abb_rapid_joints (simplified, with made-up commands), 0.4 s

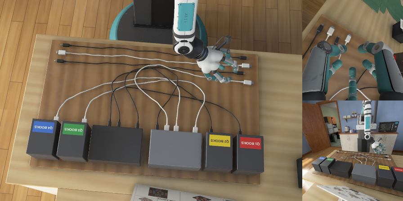R joints -13 56 112 -81 -44 124, 511 283 128, 9 73 -68, 92 -33 -23, 50, tips 0 -33 147, 31 -10 147, 19 26 147, -19 27 147, -32 -11 147. Torso joints 852. Base. Camera 1075 31 1412, -31 -2 -95, -7 100 0
MoveAbsJ [-13.1,56.1,111.7,-81.3,-44.2,124.4], v10, fine, tool0;
g_MoveTo 49.7;
Set_thumb [0.0,-33.0,146.7];
Set_index [31.0,-10.0,146.6];
Set_middle [18.9,26.3,146.9];
Set_ring [-19.5,26.8,146.9];
Set_little [-32.1,-10.7,146.5];
Set_torso [851.8];
Set_base [0.0,0.0,0.0];

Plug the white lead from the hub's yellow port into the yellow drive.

MoveAbsJ [-16.3,62.8,103.9,-86.9,-44.0,126.5], v150, fine, tool0;
g_MoveTo 50.0;
Set_thumb [0.0,-33.3,147.2];
Set_index [31.1,-10.4,147.1];
Set_middle [18.2,25.7,146.4];
Set_ring [-19.8,27.5,146.9];
Set_little [-31.7,-10.6,146.4];
